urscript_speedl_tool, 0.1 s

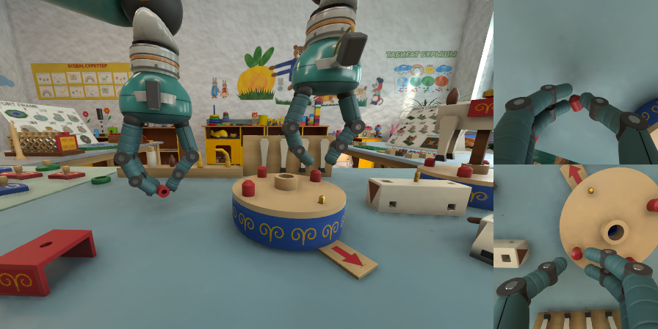R 109 40 264, 0 100 0, -100 0 3, 20, tips 0 -19 145, 12 18 147, -12 18 147. L -128 80 252, -3 100 -4, 94 4 33, 9, tips 0 13 145, 12 -12 146, -12 -13 146. Base. Head 6 12. Camera 130, 0 21 98, 100 0 0

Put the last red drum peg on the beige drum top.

speedl(in_tool([0.020, -0.010, -0.081, 0.00, 0.00, 0.00]), a=5) # right
rq_move(214) # right
set_thumb([0.000, 0.000, 0.000]) # right
set_index([0.000, 0.000, 0.000]) # right
set_middle([0.000, 0.000, 0.000]) # right
speedl(in_tool([0.006, -0.011, -0.001, 0.09, 0.19, -0.71]), a=5) # left
rq_move(242) # left
set_thumb([0.000, 0.000, 0.000]) # left
set_index([0.000, 0.000, 0.000]) # left
set_middle([0.000, 0.000, 0.000]) # left
set_base([0.000, 0.000, 0.00])
set_head([0.00, 0.00])
